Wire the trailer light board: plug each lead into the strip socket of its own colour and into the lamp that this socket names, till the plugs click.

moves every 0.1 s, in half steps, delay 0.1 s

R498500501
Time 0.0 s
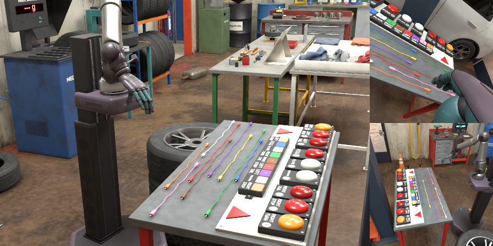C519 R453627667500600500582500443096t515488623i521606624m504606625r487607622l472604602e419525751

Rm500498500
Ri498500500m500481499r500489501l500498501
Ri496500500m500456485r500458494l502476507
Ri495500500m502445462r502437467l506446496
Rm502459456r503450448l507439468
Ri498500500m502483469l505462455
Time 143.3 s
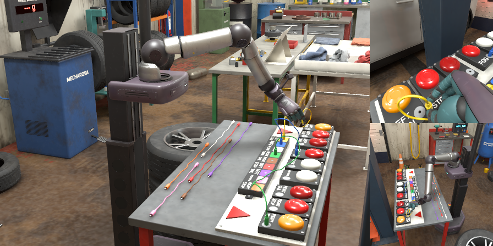C519 R631671747560578517523504403000t507537623i516556626m506545562r490543556l478542551e552569717

R497504499t508512497i502486495
hold
Rt506513496
hold
hold
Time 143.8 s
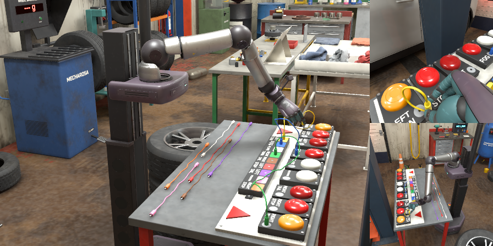C519 R631672747560578517523504403001t512535624i516556626m506545562r490543555l478542550e552569717

hold
R499496498
hold
hold
hold
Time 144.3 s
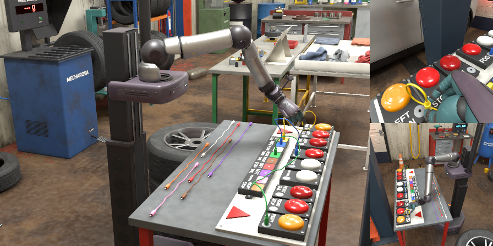C519 R631672747560578517523504403001t512535624i516556626m506545562r490543555l478542550e552569717

R504500500
R512502501499500498500
R520506503
R525508505501500497500
R522510504
R517510503
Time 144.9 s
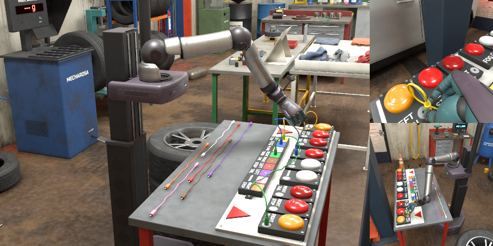C519 R635673747561578517523504403001t512535624i516556626m506545562r490543555l478542550e553573718

R510508502
R503508501
hold
hold
hold
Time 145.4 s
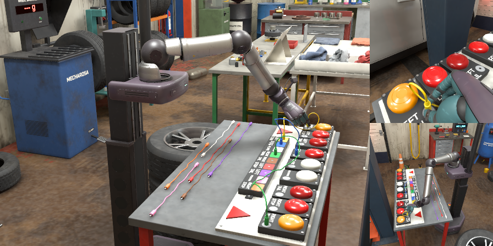C519 R637675748561577517523504403001t512535624i516556626m506545562r490543555l478542550e553575719

R497498499
R497500499
R497506499
R497512499
R496516500496500500500
R496516500490500498500
Rt504517495i503483494l501500501
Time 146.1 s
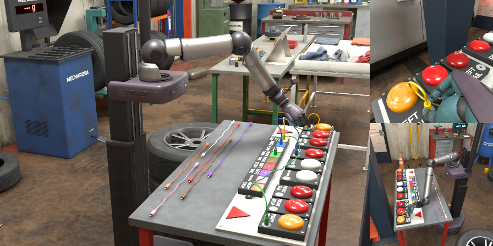C519 R637677748561577517523503403001t513534625i516556626m506545562r490543555l478542550e553577720

Rt503520493i503481492
Rt503522492i504478491
Rt503524491i504476490
Rt504527489i505474488
Rt504528489i505473487
